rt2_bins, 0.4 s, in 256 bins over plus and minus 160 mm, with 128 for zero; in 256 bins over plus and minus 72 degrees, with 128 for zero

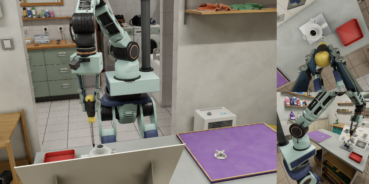R 545 -225 272, -1 -1 -100, -27 -96 1, 30. Base. Camera 1452 -251 636, -92 20 -34, 22 97 -2

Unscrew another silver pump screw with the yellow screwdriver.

0 129 128 128 128 128 209 255 128 128 128
